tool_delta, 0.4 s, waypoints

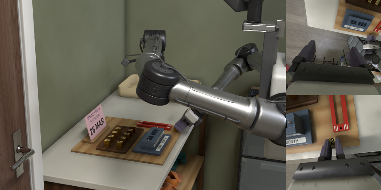R 164 779 1865, -63 75 19, 29 0 96, 15. L 44 518 1574, 0 100 0, 27 0 96, 94. Camera 815, 0 32 95, 100 -1 0

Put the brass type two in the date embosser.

R499500501500500500519 L500500500
